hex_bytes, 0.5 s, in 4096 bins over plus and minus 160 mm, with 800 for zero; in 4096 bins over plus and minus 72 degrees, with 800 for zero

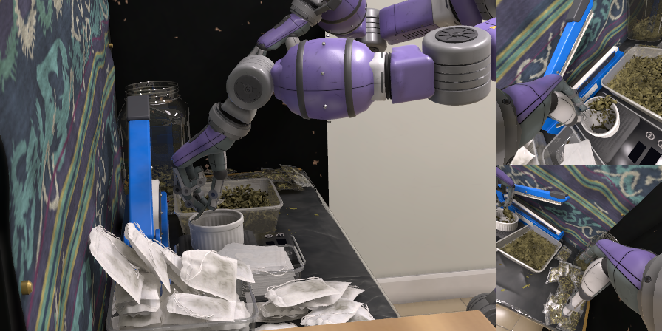R 48 269 1584, 0 100 0, -99 0 -11, 96, tips 15 -12 123, 21 106 124, 4 106 125, -13 107 122. L -86 390 1217, 7 99 7, 97 -5 -25, 2, tips 14 -38 124, 23 -54 126, 6 -55 125, -10 -43 56. Camera 501, -1 26 96, 100 5 0

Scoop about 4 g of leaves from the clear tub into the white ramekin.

8008008008008008000008008008008008008008008008008008008006DF8417C48876377FEFF4800800800800800800800800800800800800
